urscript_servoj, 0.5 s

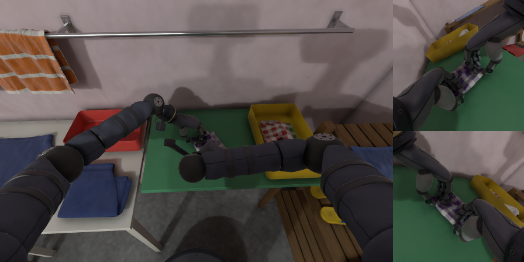R joints 63 16 -99 107 20 -107 134, 481 -34 836, 23 6 -97, 76 -63 14, 12, tips 16 38 121, 21 63 124, 4 67 124, -12 65 122, -27 68 110. L joints 56 20 -65 64 99 -63 -52, 558 8 835, -17 -17 -97, -16 98 -14, 13, tips 16 -37 121, 21 -63 124, 4 -67 124, -12 -65 121, -28 -67 109. Torso joints 711. Base. Head 0 50. Camera 128 -1 1417, 64 0 -77, 0 -100 0
servoj([1.0961, 0.2789, -1.7364, 1.8590, 0.3518, -1.8629, 2.3462]) # right
rq_move(222) # right
set_thumb([0.016, 0.038, 0.121]) # right
set_index([0.021, 0.063, 0.124]) # right
set_middle([0.004, 0.067, 0.124]) # right
set_ring([-0.012, 0.065, 0.122]) # right
set_little([-0.027, 0.068, 0.110]) # right
servoj([0.9739, 0.3522, -1.1296, 1.1192, 1.7192, -1.0966, -0.9079]) # left
rq_move(221) # left
set_thumb([0.016, -0.037, 0.121]) # left
set_index([0.021, -0.063, 0.124]) # left
set_middle([0.004, -0.067, 0.124]) # left
set_ring([-0.012, -0.065, 0.121]) # left
set_little([-0.028, -0.067, 0.109]) # left
set_torso([0.711])
set_base([0.000, 0.000, 0.0000])
set_head([-0.0004, 0.8743])

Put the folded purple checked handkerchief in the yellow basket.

servoj([1.0935, 0.2527, -1.7618, 1.8297, 0.3166, -1.8963, 2.3579]) # right
rq_move(215) # right
set_thumb([0.015, 0.031, 0.125]) # right
set_index([0.021, 0.062, 0.126]) # right
set_middle([0.004, 0.063, 0.125]) # right
set_ring([-0.012, 0.060, 0.122]) # right
set_little([-0.027, 0.063, 0.110]) # right
servoj([0.9412, 0.3525, -1.0960, 1.1115, 1.7500, -1.0729, -0.9550]) # left
rq_move(253) # left
set_thumb([0.016, -0.043, 0.120]) # left
set_index([0.021, -0.057, 0.124]) # left
set_middle([0.004, -0.062, 0.124]) # left
set_ring([-0.012, -0.060, 0.121]) # left
set_little([-0.028, -0.062, 0.109]) # left
set_base([0.000, 0.000, 0.0003])
set_head([0.0018, 0.8741])
